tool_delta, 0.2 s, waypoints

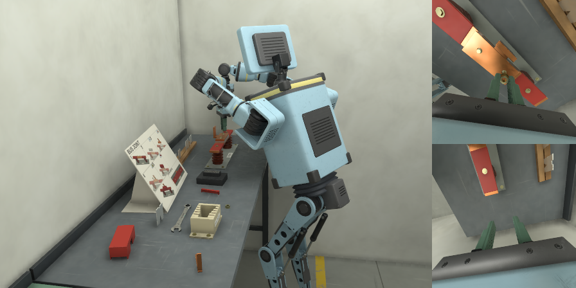R 35 476 2378, -1 100 0, -98 -1 22, 38. L 23 569 2155, 0 100 1, -32 -1 95, 16. Base. Camera 724, -1 29 96, 100 4 0

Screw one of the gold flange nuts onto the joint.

R500500500 L503500505500500500497 B500500500
